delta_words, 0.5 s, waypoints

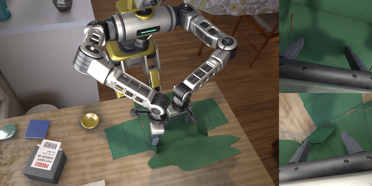R 107 852 425, 1 100 -2, -9 2 100, 78. L 226 936 519, 5 99 -13, -94 0 -34, 104. Base. Camera 952, 5 81 59, 100 -6 0

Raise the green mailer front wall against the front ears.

R left 6 down 2 away 19 tipaway 2 tipleft 1 close 1 L right 2 down 10 tipaway 0 open 1 B500500500
